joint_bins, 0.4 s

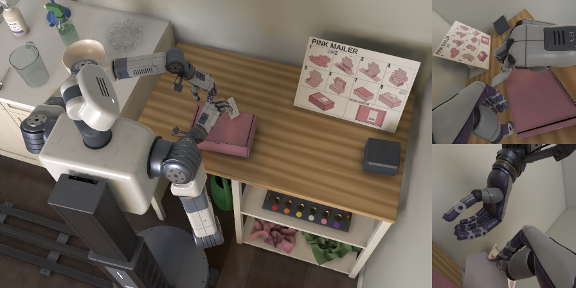R joints -15 13 -25 121 92 52 -116, 482 -231 988, 72 -54 -44, 53 3 85, 0, tips 15 39 124, 20 48 125, 4 50 124, -13 45 121, -27 49 109. L joints 70 7 -81 80 74 -62 -8, 522 -132 961, -2 10 -100, -22 97 10, 25, tips 15 -27 124, 21 -67 125, 4 -67 126, -13 -68 121, -28 -70 109. Torso joints 768. Base. Camera -503 -559 2399, 49 19 -85, 26 -96 -7

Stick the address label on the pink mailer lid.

118 130 122 124 112 134 145 0 128 128 128 128 128 128 128 128 128 128 128 128 128 128 128 128 128 128 128 128 128 128 68 128 128 128 128 128 128 128 128 128 128 128 128 128 128 128 128 128 128 128
